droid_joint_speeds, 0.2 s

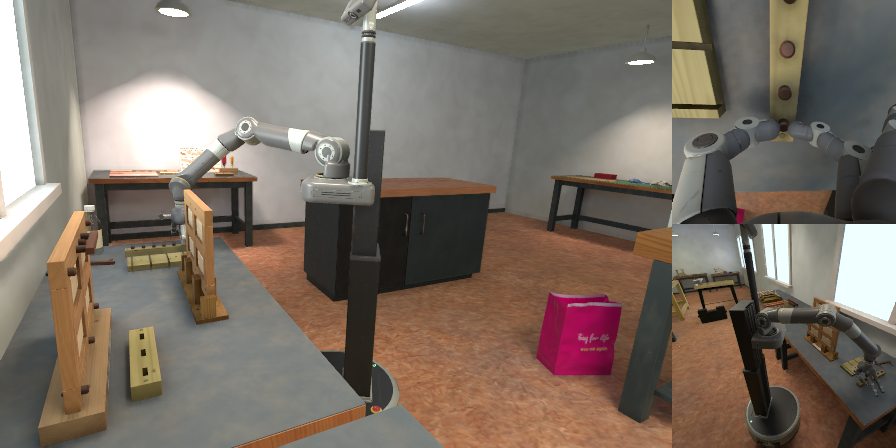R joints 17 75 20 63 -46 53 55, 745 -85 42, 2 -5 -100, 53 -85 5, 9, tips 0 -17 158, 30 125 157, 0 15 160, -30 125 157. Torso joints 941. Base. Camera -64 1630 567, 6 -97 -22, -100 -7 5

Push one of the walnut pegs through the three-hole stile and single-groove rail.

[0.00, -0.01, 0.00, 0.02, 0.00, -0.01, 0.01, 1.00, 0.000, 0.002, -0.008, 0.000, -0.018, 0.022, 0.000, -0.021, -0.013, 0.000, -0.029, 0.025, 0.000, 0.000, 0.000, 0.00]
